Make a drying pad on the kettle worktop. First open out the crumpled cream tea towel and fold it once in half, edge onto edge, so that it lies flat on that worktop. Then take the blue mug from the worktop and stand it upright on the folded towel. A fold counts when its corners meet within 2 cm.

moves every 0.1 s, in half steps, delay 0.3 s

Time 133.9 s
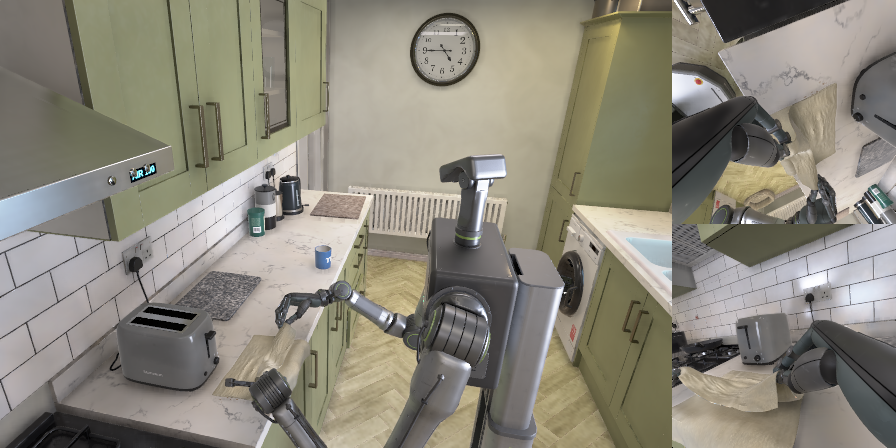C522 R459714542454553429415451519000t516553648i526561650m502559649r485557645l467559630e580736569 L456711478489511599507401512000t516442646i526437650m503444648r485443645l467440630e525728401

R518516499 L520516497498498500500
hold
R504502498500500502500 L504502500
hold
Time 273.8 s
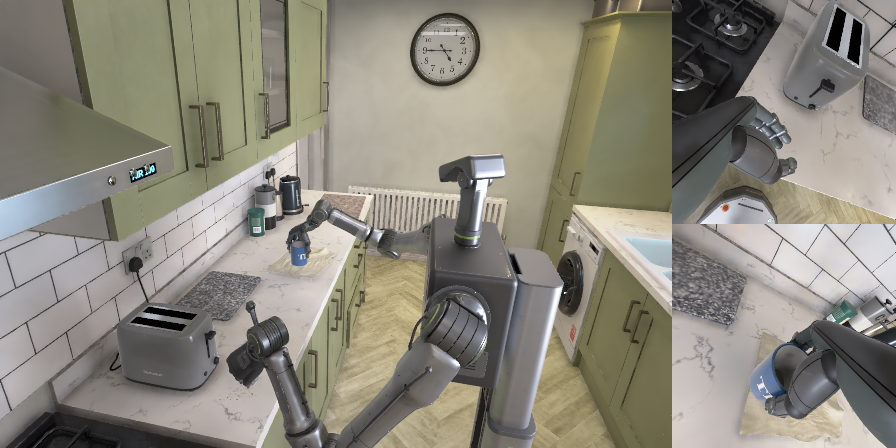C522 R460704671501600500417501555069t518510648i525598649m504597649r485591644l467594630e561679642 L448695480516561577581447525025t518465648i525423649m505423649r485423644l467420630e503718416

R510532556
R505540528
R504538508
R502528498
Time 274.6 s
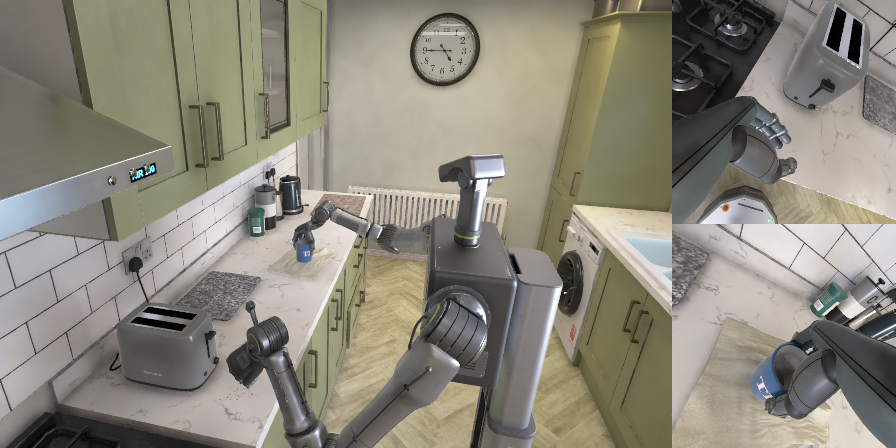C522 R463713693500600500420500560069t518510648i525598649m504597649r485591644l467594630e561676644 L448695480516561577581447525025t518465648i525423649m505423649r485423644l467420630e503718415

hold
hold
hold
hold
hold
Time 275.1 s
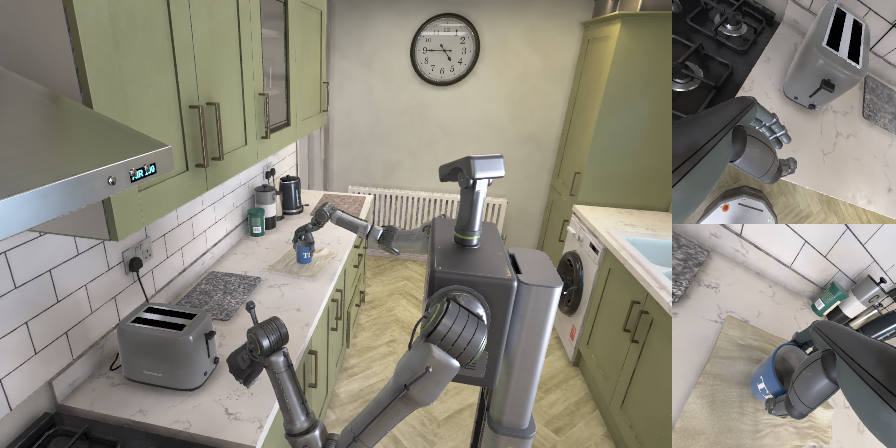C522 R463714693500600500420500560069t518511648i525598649m505597649r485591644l467594630e562676644 L448695480516561577581447525025t518465648i525423649m505423649r485423644l467420630e503718415

R502492496
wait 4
R502500498
R502504498
R502508496
R502510496
R502510496
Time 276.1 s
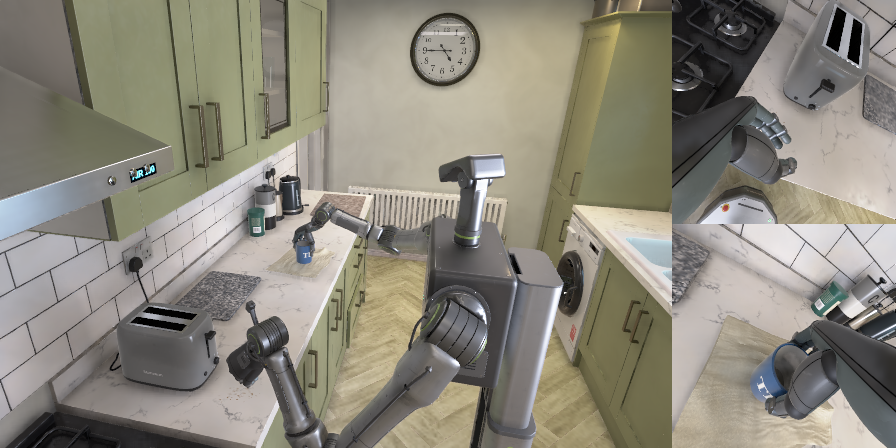C522 R463714693500600500420500560069t518511648i525598649m505597649r485591644l467594630e562676644 L448695480516561577581447525025t518465648i525423649m505423649r485423644l467420630e503718415

R504510498
R504508498
R502508498
R502510498
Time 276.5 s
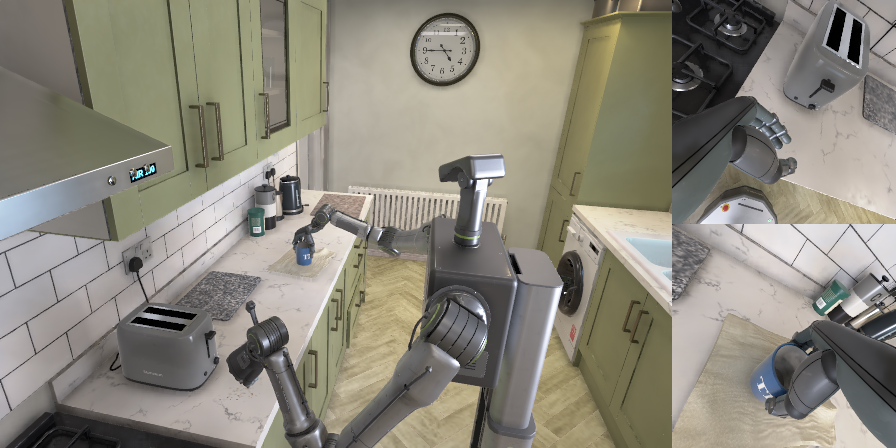C522 R463717692500600500420500560069t518511648i525598649m505597649r485591644l467594630e562678643 L448695480516561577581447525025t518465648i525423649m505423649r485423644l467420630e503718415

R502510496
R502494496
hold
R502494498
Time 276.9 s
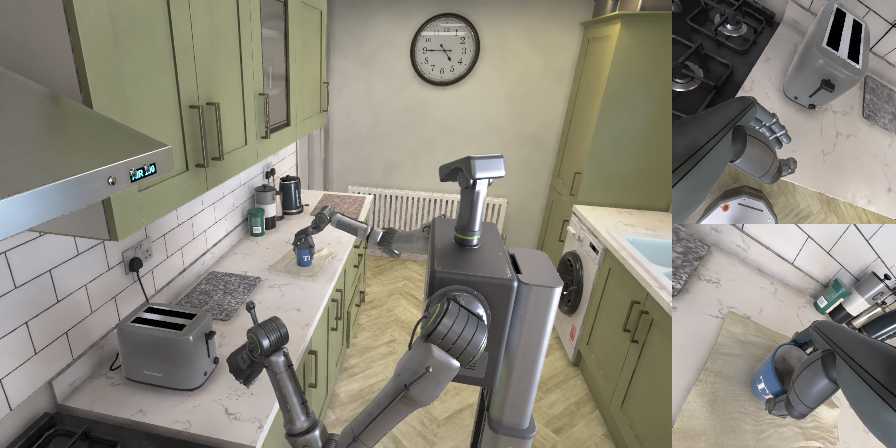C522 R463718693500600500420500560069t518510648i525598649m505597649r485591644l467594630e562678643 L448695480516561577581447525025t518465648i525423649m505423649r485423644l467420630e503718415

hold
hold
hold
R502496498t501515499i500491499m500494499
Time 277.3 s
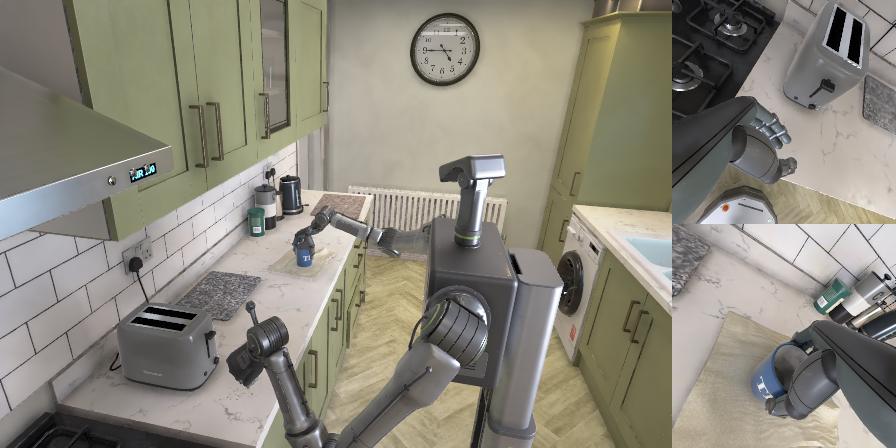C522 R463718692500600500420500560069t517510648i525598649m505597649r485591644l467594630e561678643 L448696480516561577581447525025t518465648i525423649m505423649r485423644l467420630e503718416

Rt500501500i500499500m500499500
Rt500499500i500501500m500501500r500501500l500501500
hold
Ri500501500m500501500r500502500l500502500
Rt500499500i500501500m500501500r500502500l500502500
Rt500496500i500505500m500505500r500505500l500505500
Rt500494500i500507500m500509500r500511500l500511500
Rt500493500i500509500m500511500r500517500l501512499
Rt500492500i500510500m500511500r500517500l501511497
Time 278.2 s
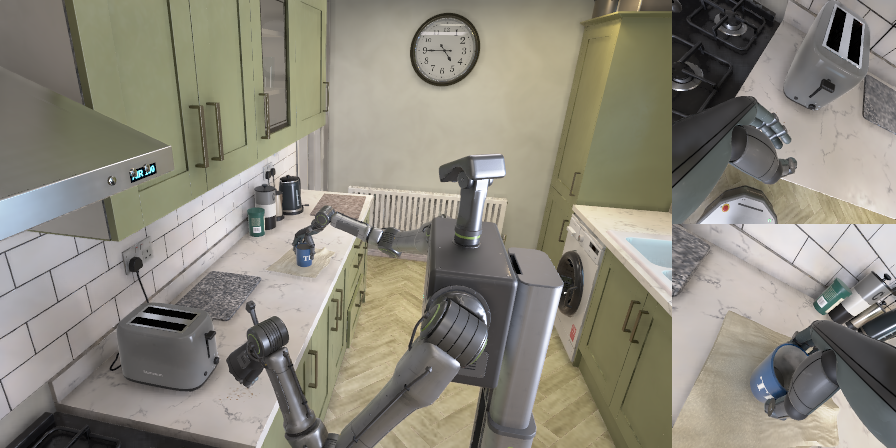C522 R463718693500600500420500560074t518508648i525600649m505599649r485593644l467595630e562678643 L448695480516561577581447525025t518465648i525423649m505423649r485423644l467420630e503718415

Rt500493500i500509500m500509500r500513500l500510496
Ri500505500
hold
hold
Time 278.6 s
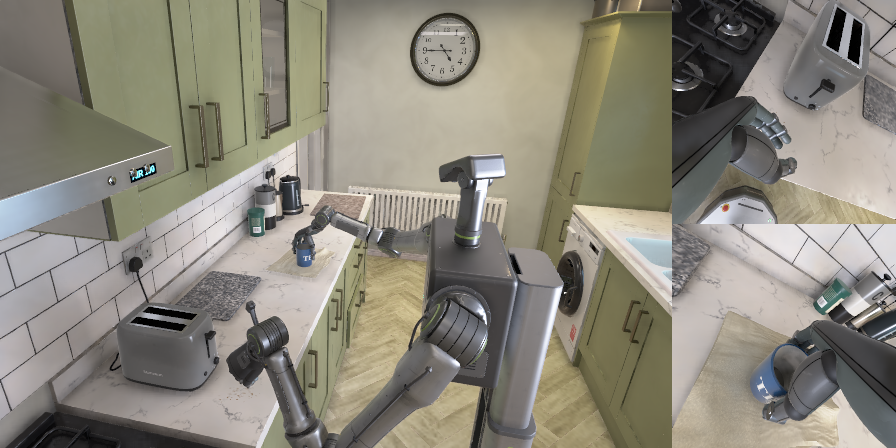C522 R463718693500600500420500560097t517498648i525613649m505613649r485613645l468611628e562678643 L448695480516561577581447525025t518465648i525423649m505423649r485423644l467420630e503718415

Rl500501500
hold
hold
hold
hold
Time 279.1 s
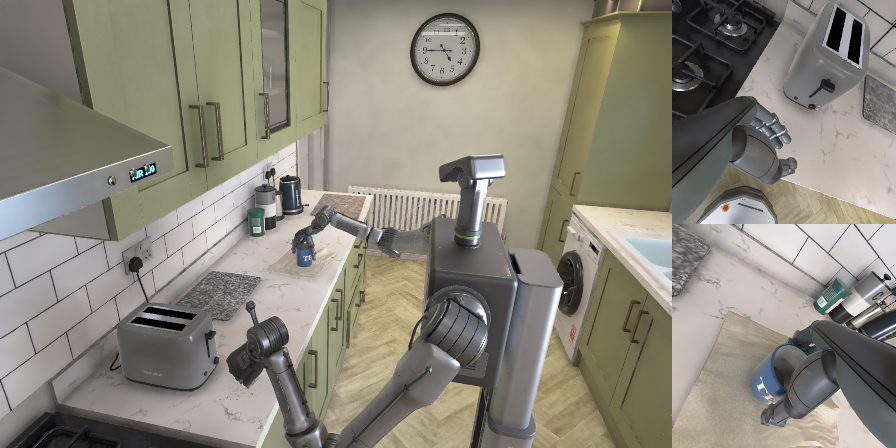C522 R463718693500600500420500560104t517495648i525616649m504616649r485617645l467618625e562678643 L448695480516561577581447525025t518465648i525423649m505423649r485423644l467420630e503718415

hold
R502490496
R502474496
R502452496
R502426498
R504410496
R506400490
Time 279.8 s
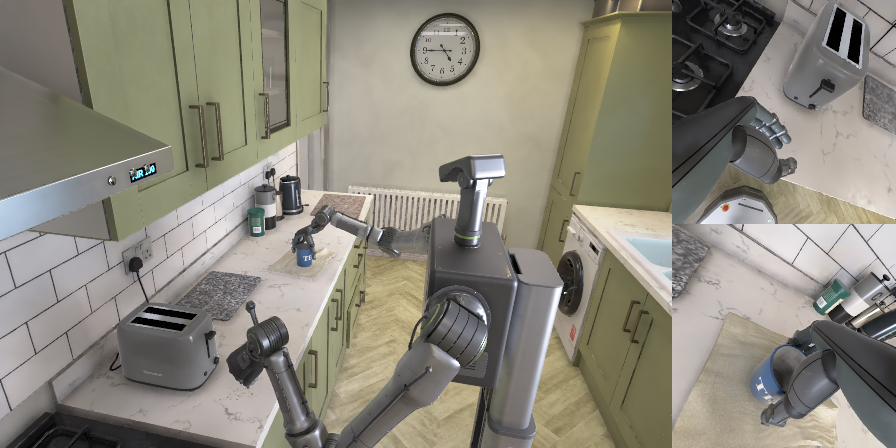C522 R463716692500600500420500560104t517495648i525616649m504616649r485617645l467616626e562678643 L448695480516561577581447525025t518465648i525423649m505423649r485423644l467420630e503718415

R515400477
R530404457
R543410440
R553416426
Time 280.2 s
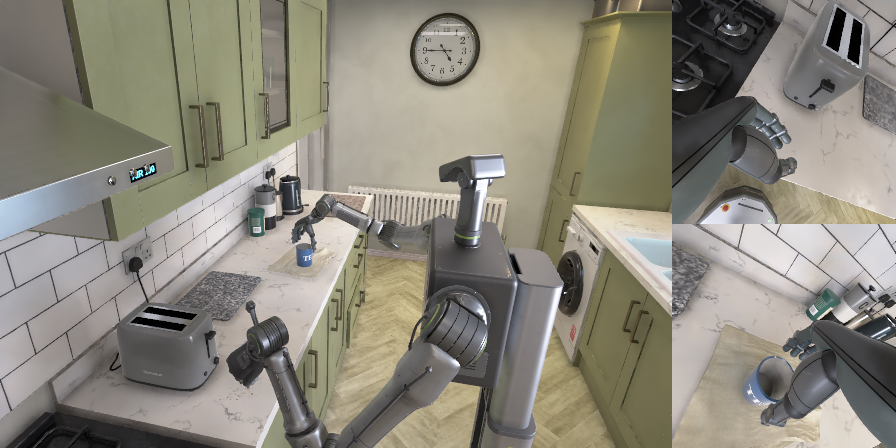C522 R463702692500600500420500560104t517495648i525616649m504616649r485617645l467616626e562672646 L448695480516561577581447525025t518465648i525423649m505423649r485423644l467420630e503718415

R555424422
R555432424
R549442432498500498500
R539452444
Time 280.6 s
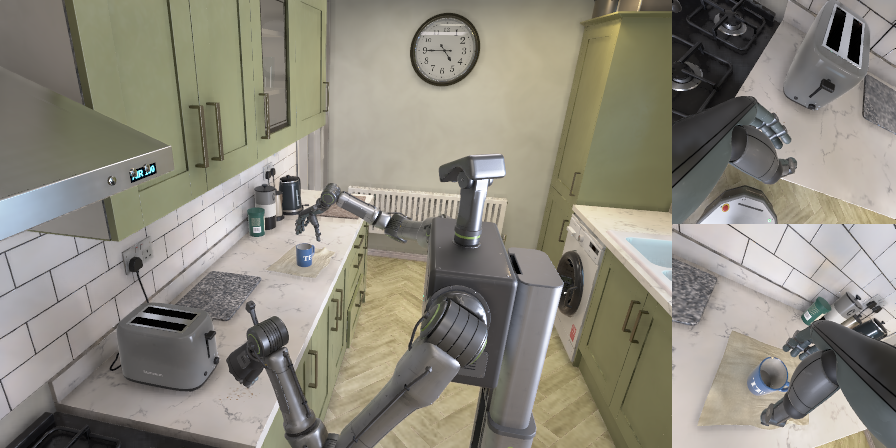C522 R471687681499600501420499560104t517495648i525616649m504616649r485617645l467616626e571664652 L448695480516561577581447525025t518465648i525423649m505423649r485423644l467420630e503718415

R528464459
R517480475
hold
hold
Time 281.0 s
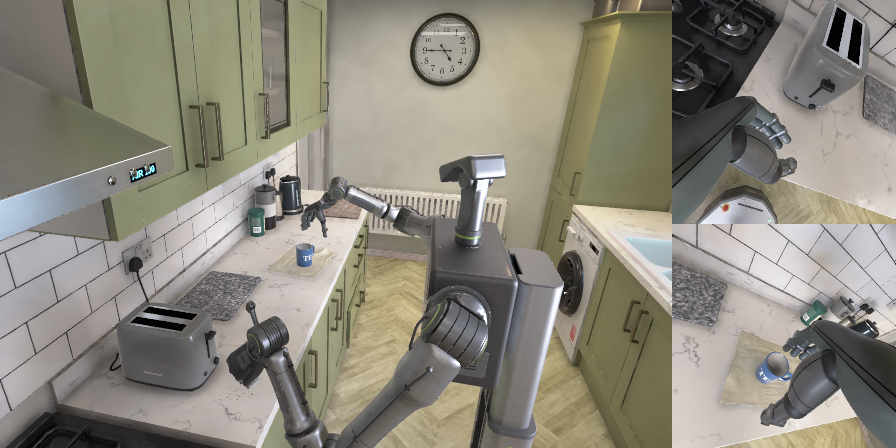C522 R477679672500600501420499560104t518495648i525616649m504616649r485617645l467616626e577659654 L448695480516561577581447525025t518465648i525423649m505423649r485423644l467420630e503718415

hold
hold
hold
hold
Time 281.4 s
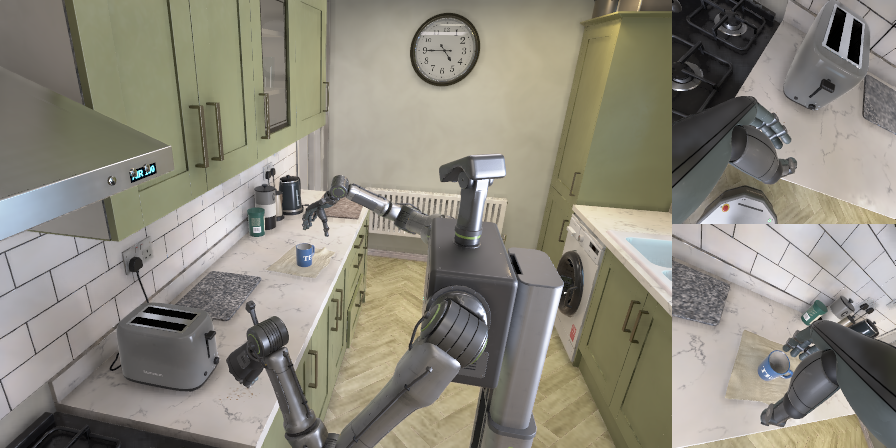C522 R478678671500600501420500560104t517495648i525616649m504616649r485617645l467616626e579657655 L448695480516561577581447525025t518465648i525423649m505423649r485423644l467420630e503718416

hold
hold
hold
hold
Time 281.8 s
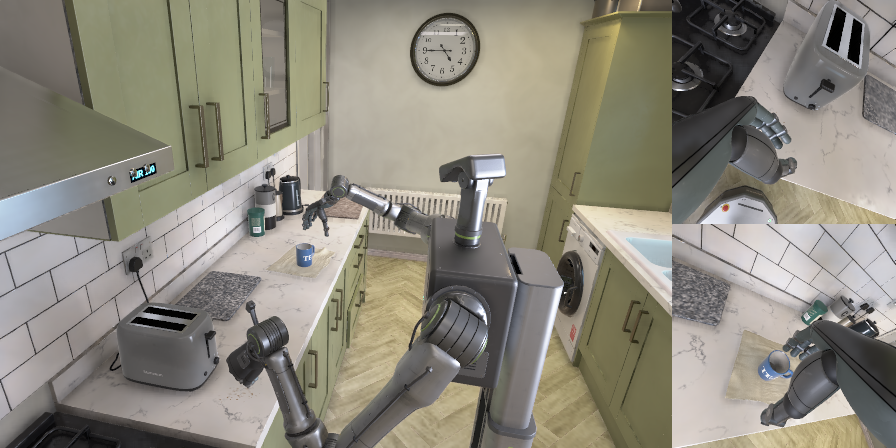C522 R478677671500600500420500560104t517495648i525616649m504616649r485617645l467616626e579657655 L448695480516561577581447525025t518465648i525423649m505423649r485423644l467420630e503718416

hold
hold
hold
hold
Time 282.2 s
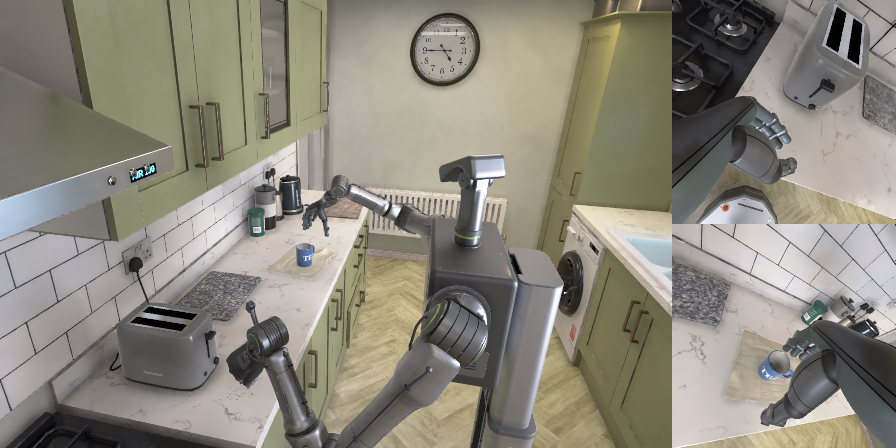C522 R478677671500600500420500560104t517495648i525616649m504616649r485617645l467616626e579657655 L448695480516561577581447525025t518465648i525423649m505423649r485423644l467420630e503718416

done
